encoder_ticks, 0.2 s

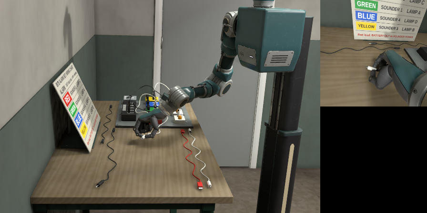R joints -7 33 -28 116 -9 -60 91, 450 -138 17, 28 37 -89, 80 -60 0, 1, tips 18 34 106, 18 57 108, 7 44 65, -10 41 58, -22 41 52. Torso joints 810. Base. Camera 774 1261 591, -26 -92 -29, -97 26 3
1968,2424,1724,3373,1951,1360,3088,1,18,34,106,18,57,108,7,44,65,-10,41,58,-22,41,52,810,0,0,2048

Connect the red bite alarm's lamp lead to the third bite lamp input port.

1995,2475,1735,3466,2024,1254,3048,1,18,36,106,19,55,107,7,45,65,-10,42,59,-22,41,53,809,0,0,2048
